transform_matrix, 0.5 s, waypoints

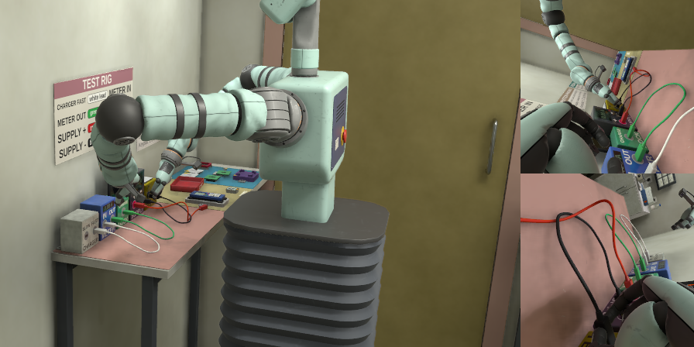R 480 -251 38, 41 4 -91, -12 99 -1, 3, tips 17 27 91, 15 48 92, 6 38 52. L 429 77 132, 42 -30 -86, 8 95 -30, 8, tips 15 -25 91, 15 -54 92, 6 -36 62. Base. Camera -278 1605 651, 22 -94 -25, -97 -24 6
right matrix: -0.906 -0.117 0.406 0.480 -0.111 0.993 0.038 -0.251 -0.407 -0.010 -0.913 0.038; gripper: 0.003; thumb: 0.017 0.027 0.091; index: 0.015 0.048 0.092; middle: 0.006 0.038 0.052
left matrix: -0.904 0.078 0.419 0.429 -0.057 0.952 -0.300 0.077 -0.423 -0.295 -0.857 0.132; gripper: 0.008; thumb: 0.015 -0.025 0.091; index: 0.015 -0.054 0.092; middle: 0.006 -0.036 0.062
base: 0.000 0.000 0.000

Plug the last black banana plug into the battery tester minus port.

right matrix: -0.907 -0.113 0.407 0.480 -0.108 0.994 0.034 -0.252 -0.408 -0.013 -0.913 0.038; gripper: 0.006; thumb: 0.016 0.024 0.091; index: 0.015 0.049 0.092
left matrix: -0.904 0.078 0.419 0.430 -0.057 0.952 -0.301 0.076 -0.423 -0.296 -0.857 0.132; thumb: 0.016 -0.024 0.091; index: 0.014 -0.054 0.092; middle: 0.006 -0.037 0.062
